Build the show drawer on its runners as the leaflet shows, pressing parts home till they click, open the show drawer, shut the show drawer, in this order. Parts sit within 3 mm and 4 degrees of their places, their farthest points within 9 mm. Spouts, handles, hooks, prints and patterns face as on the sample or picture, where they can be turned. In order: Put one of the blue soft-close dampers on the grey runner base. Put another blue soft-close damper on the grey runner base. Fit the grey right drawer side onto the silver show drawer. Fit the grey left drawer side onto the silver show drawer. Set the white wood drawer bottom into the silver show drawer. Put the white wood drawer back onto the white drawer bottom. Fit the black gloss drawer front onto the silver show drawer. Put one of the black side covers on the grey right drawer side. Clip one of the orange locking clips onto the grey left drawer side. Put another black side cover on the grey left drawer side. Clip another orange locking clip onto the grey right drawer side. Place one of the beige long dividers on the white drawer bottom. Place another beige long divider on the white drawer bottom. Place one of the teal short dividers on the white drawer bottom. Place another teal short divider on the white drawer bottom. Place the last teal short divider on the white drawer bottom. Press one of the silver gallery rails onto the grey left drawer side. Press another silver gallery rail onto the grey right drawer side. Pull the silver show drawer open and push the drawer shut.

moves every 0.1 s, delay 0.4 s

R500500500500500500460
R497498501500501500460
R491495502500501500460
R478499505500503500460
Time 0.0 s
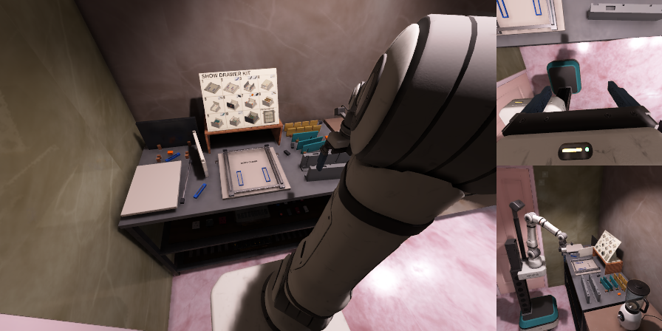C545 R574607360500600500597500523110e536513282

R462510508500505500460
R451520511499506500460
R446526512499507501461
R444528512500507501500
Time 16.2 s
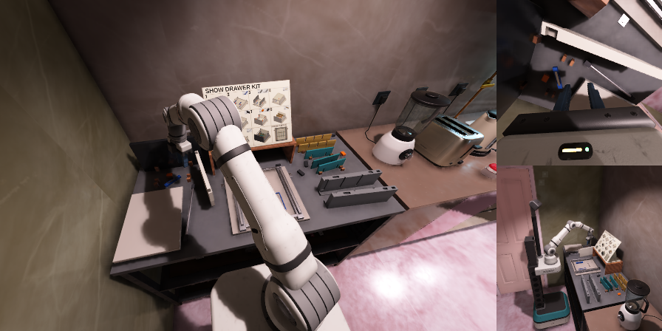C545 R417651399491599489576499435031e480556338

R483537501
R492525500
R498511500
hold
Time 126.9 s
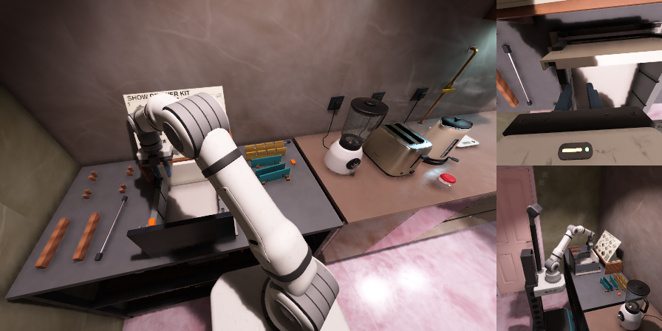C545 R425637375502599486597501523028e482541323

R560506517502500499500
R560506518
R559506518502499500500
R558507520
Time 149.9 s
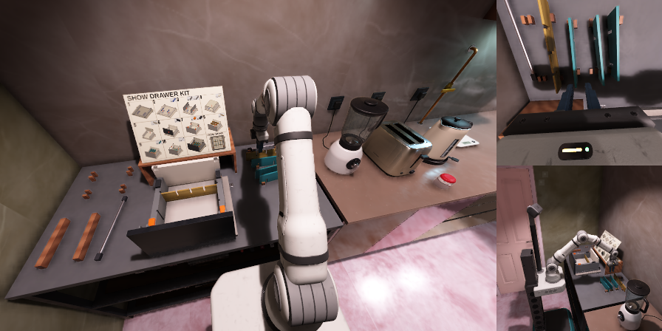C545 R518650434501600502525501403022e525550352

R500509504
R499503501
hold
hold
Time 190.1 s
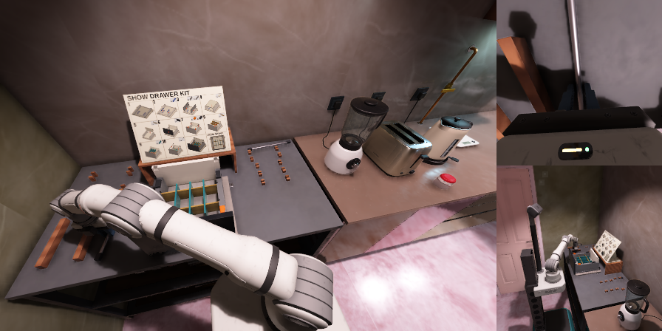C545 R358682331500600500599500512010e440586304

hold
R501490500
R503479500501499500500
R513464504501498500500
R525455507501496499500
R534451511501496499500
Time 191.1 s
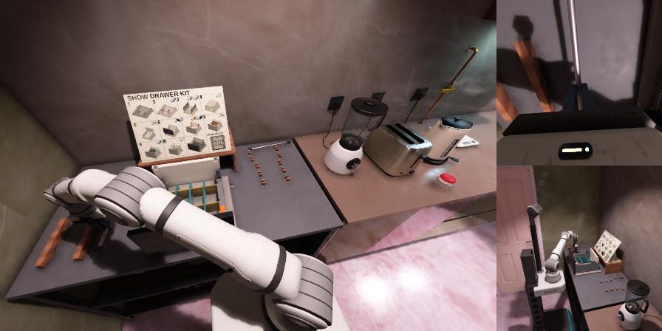C545 R367664334500600501599500517009e448567304

R545458509500499499500
R547460507500498499500
R549464505
R547474500499499500500
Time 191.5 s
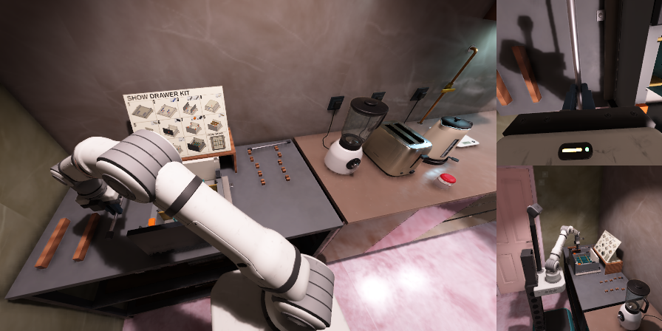C545 R387643340500600503598499521009e463547304

R542487497
R528501497498500500500
R514509498499500500500
R505508499
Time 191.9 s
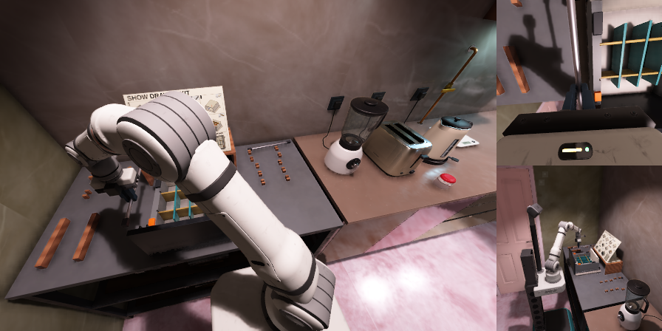C545 R404630341500600502597500523009e480532301

hold
hold
R500500500
hold
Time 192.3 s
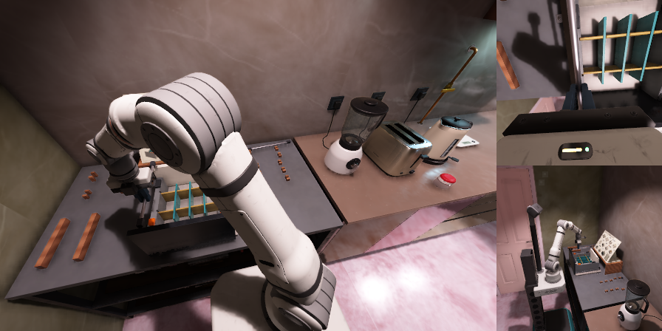C545 R413632340500600501597500523009e485528300

hold
hold
R500500500
hold
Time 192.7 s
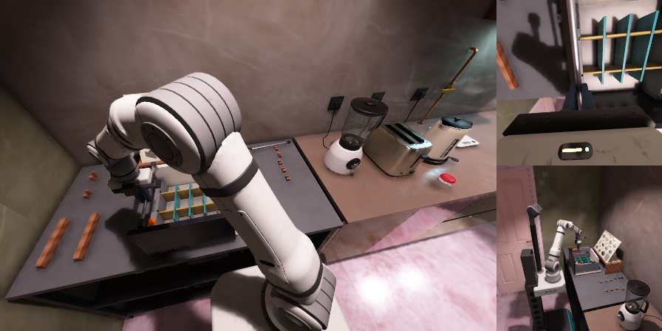C545 R413632340500600501597500523009e485528300

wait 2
R500502500
R499506500
R499512500
R500516500
R501511500
R500504500
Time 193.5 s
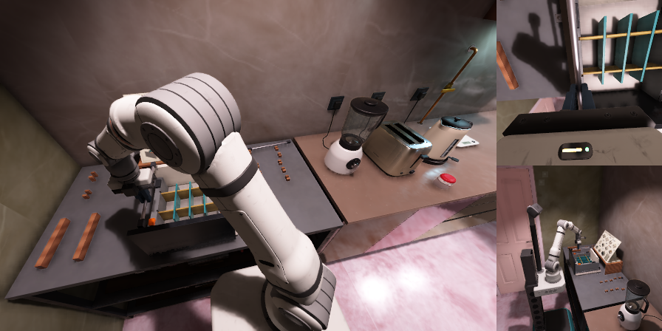C545 R412634341500600501597500523009e484529301

hold
hold
R500501501
R500502501500500501510
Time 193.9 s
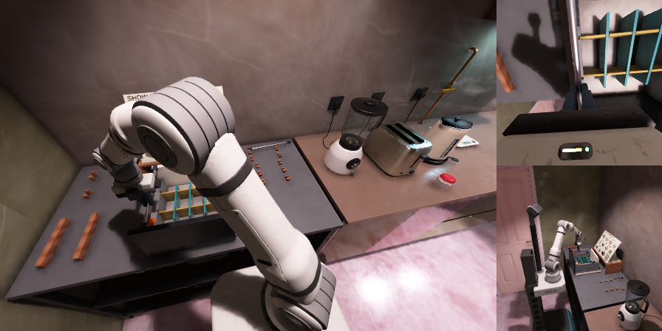C545 R412638340500600501597500523009e482530302

hold
hold
hold
R500498500
R500491500
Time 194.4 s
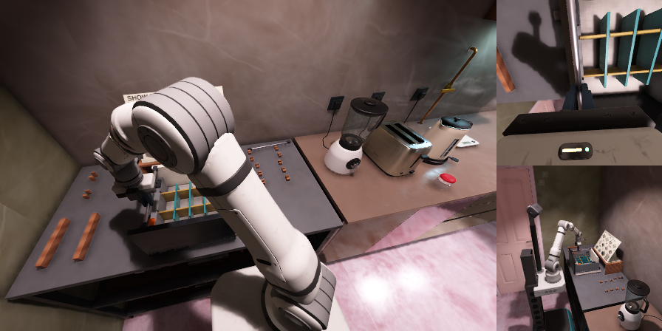C545 R412638341499600500597501523013e482530302

R500484500500501500540
R500482498500505500540
R501486496499511499540
R501491493498520499540
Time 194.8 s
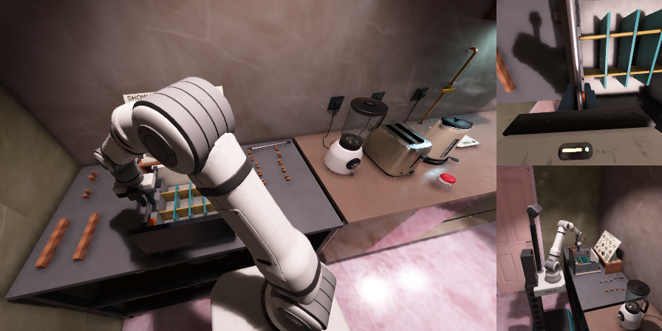C545 R413636341499600500597501523024e483530301

R502494491496527499540
R503495489496531498540
R503496488496532497540
R503497487497532497536
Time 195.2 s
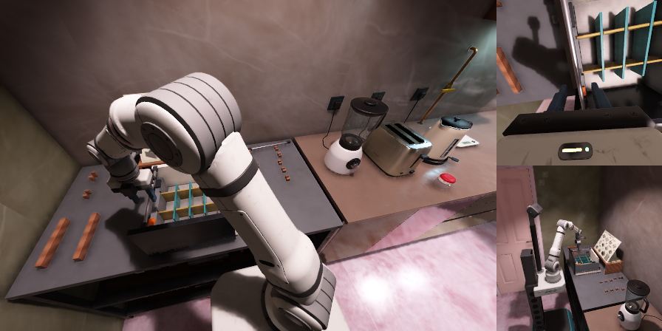C545 R413631339500600499600500507055e485528300

R503497487497532497500
R503497487496533497500
R502498487496533496500
R502500487497532495500
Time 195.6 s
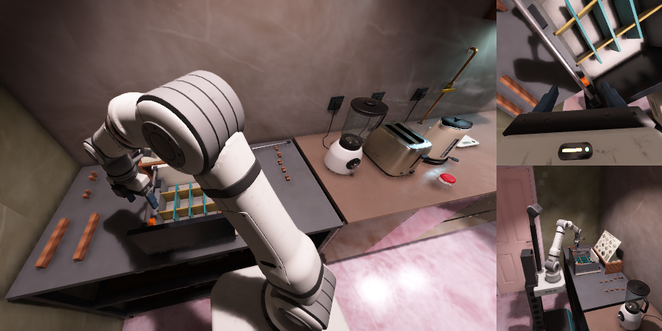C545 R414629334502600493592496461091e486527299

R503500488497531495500
R503501489498530495500
R502503491498528495500
R501505493498520496500
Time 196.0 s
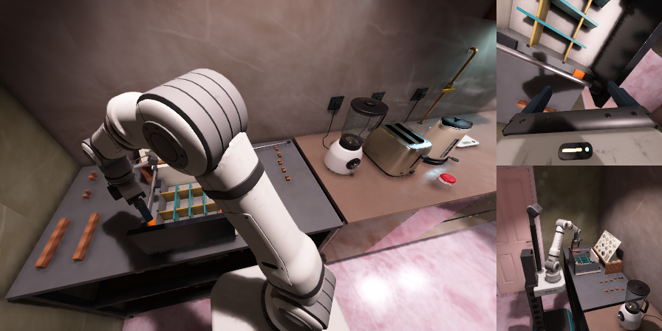C545 R415629328503599487558488420109e487527298

R500505496499512497500
R500503498500506499500
R500501499
hold
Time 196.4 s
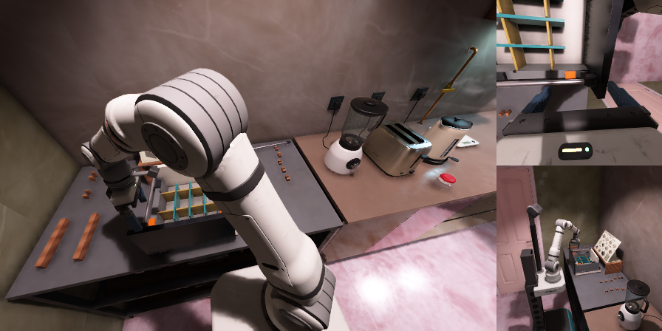C545 R416630325504598483528483406109e487527297

hold
R500503500
R500506501499499500500
R501507500
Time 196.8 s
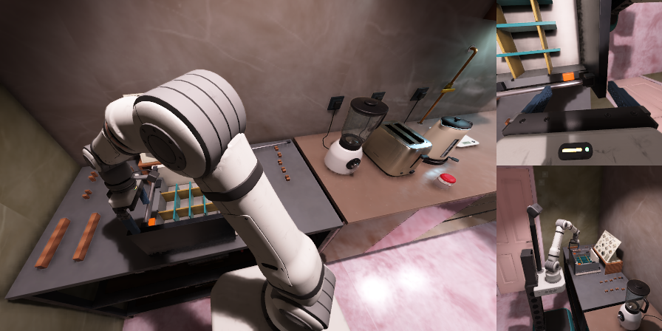C545 R416631324504598483523482404109e486527297

R501507499
R501510496499500499500
R502516494497500498500
R502518493
hold
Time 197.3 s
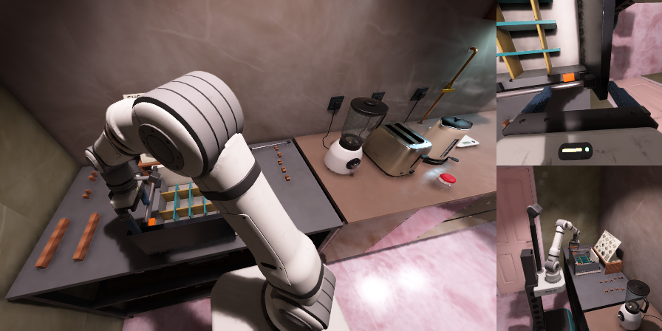C545 R416633324504598482524482404109e486527298

hold
hold
R501509498499500499500
R501500501500500499460
